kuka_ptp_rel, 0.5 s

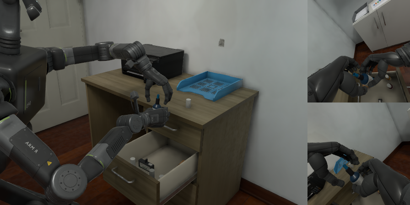R joints 57 18 -60 95 -152 25 -79, 566 136 419, 0 97 -24, 100 0 0, 31, tips 15 24 124, 21 70 125, 4 69 125, -13 66 121, -28 66 109. L joints 99 45 -79 107 66 -72 45, 567 139 462, 0 -1 -100, -95 32 0, 60, tips 15 -9 125, 21 -84 125, 4 -84 126, -12 -85 122, -28 -87 109. Torso joints 159. Camera 527 -878 884, 2 92 -39, 100 -2 0

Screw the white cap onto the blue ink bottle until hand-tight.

R: PTP_REL {A1 -0.10, A2 -0.01, A3 -0.06, A4 -0.15, A5 -0.01, A6 -0.17, A7 -0.03}
R: GRIP(16.4)
L: PTP_REL {A1 3.27, A2 -0.45, A3 1.06, A4 -1.49, A5 3.56, A6 -2.25, A7 -1.61}
SET_torso({t1 0.8})
